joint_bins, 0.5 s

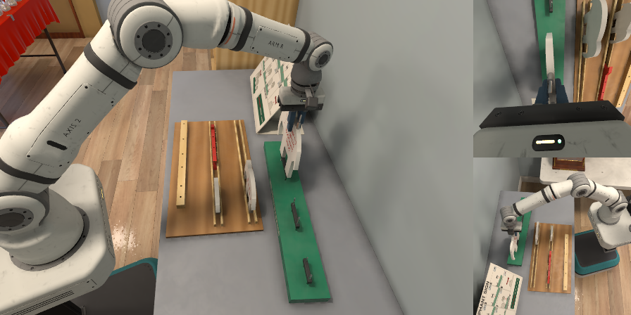R joints -2 44 68 0 68 -69, 723 20 221, 0 0 -100, -94 34 0, 12. Torso joints 521. Base. Camera 303 -446 732, 31 60 -73, 90 -43 3

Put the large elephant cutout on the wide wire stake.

128 128 128 128 129 128 93 128 128 128 128
